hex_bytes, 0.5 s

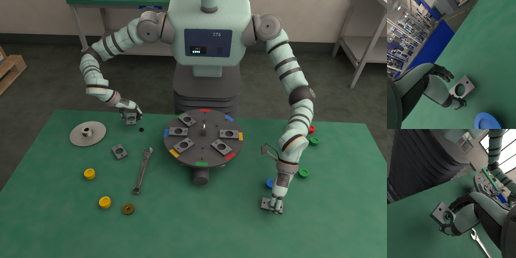R -263 768 843, -1 100 0, 99 1 14, 35, tips 12 14 104, 17 61 105, 3 62 105. L 254 786 464, 0 100 0, 29 0 96, 55, tips 13 -6 105, 18 -73 105, 3 -73 105. Base. Camera 822, 0 70 71, 100 1 0

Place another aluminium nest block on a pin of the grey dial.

5A3CD358E7FB80CBDAC1880080080080080080080080080080080080080080080052C800800800800800800800800800800800800
